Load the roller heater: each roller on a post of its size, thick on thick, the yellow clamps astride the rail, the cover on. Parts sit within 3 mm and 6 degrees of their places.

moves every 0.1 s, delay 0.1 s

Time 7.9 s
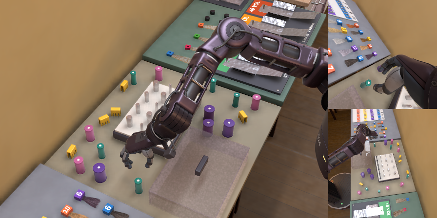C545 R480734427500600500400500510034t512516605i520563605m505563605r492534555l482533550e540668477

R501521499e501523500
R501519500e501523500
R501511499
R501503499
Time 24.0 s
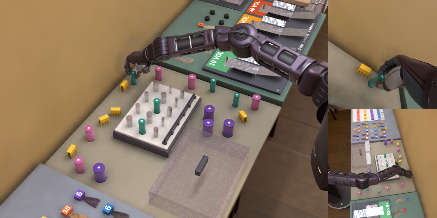C545 R468752547486598510420482557017t513523605i520553606m505554606r492534556l482533550e558696519

Rt501511498i499498499m500494498r500500499l500500499
R502496499t501514497i499498498m500494498r500500497l500500498
R502488498t501512497i499496499l501500498
R505477496l501500498
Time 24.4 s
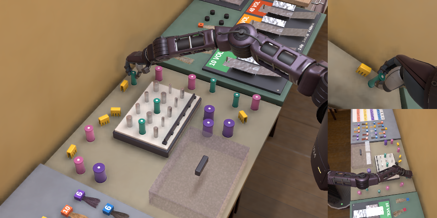C545 R469753547486598510420483557015t513525604i520553605m505553606r492534554l482533549e559696519

R510466491m500493498r500500498l501500498
R519461485r500500498l500500498
R528461479
R536466474t500512497i499494498m500493497r500500498l500500498
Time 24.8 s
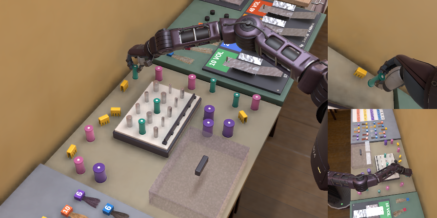C545 R472742544486598511420482557015t513525604i520552605m505553606r492534552l483533546e564690523

R541472470t500513496m500492497r500500498
R544478468t500515496i499493498r500500498l500501498
R544482467i499494498r499501498
R541486469
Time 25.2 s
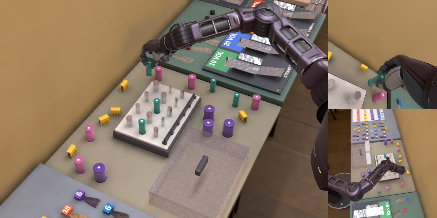C545 R486731534485598511420482557015t513525605i520552605m506553606r492534549l482533544e578685531

R536490473l500501499
R527496480500500499500
R517501487t501515495m499491496r500501499
R508503492
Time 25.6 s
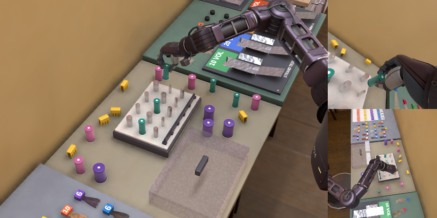C545 R500727524485598511420482557015t513525605i520552605m506553606r491535548l482534543e587686535

R503502496
hold
hold
hold
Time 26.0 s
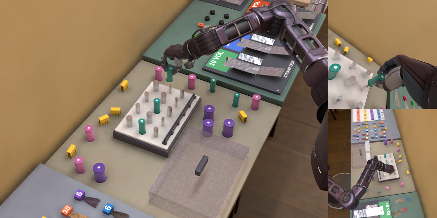C545 R502728523486598511420482557014t513525605i520552605m505553606r491535547l482535543e588686536

R500502499500500496500
R499505499500500493500
R499507499
R500508498
R501510499
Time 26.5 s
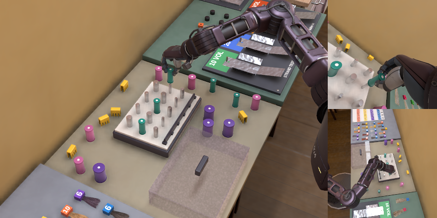C545 R502730522492599511419487557014t513525605i520552605m505553606r491535547l482535543e586686535

R501512499
R501518499
R500521499
R500523499
